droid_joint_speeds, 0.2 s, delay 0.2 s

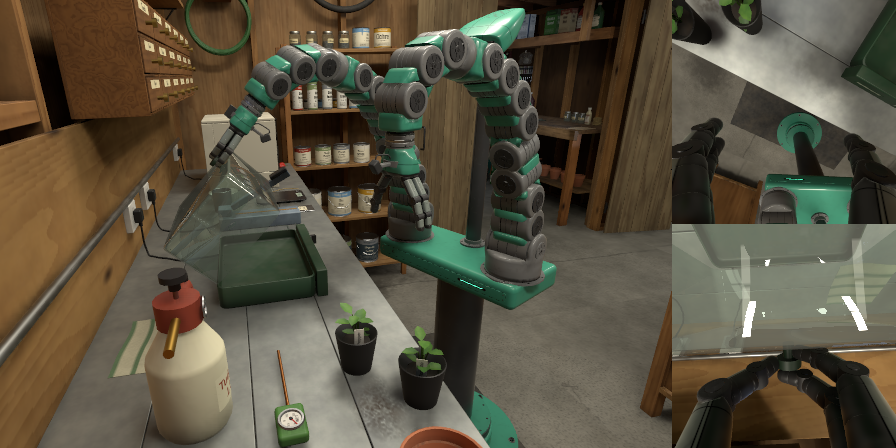R joints -10 10 0 11 -22 25 -57, 784 -215 338, 59 -26 -77, 41 91 0, 4, tips 0 -13 143, 12 17 146, -12 0 140. L joints 3 6 -2 15 4 34 89, 559 214 241, 0 0 -100, 0 -100 0, 126, tips 0 75 145, 12 -74 147, -12 -74 147. Camera 1194 829 532, -57 -75 -33, -79 61 -2

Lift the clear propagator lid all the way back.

[0.00, 0.00, 0.00, 0.00, 0.00, 0.00, 0.00, 0.94, 0.000, -0.011, 0.003, 0.000, 0.015, 0.007, 0.000, 0.014, 0.006, 0.00, 0.00, 0.00, 0.00, 0.00, 0.00, 0.00, 0.00, 0.000, 0.000, 0.000, 0.000, 0.000, 0.000, 0.000, 0.000, 0.000]
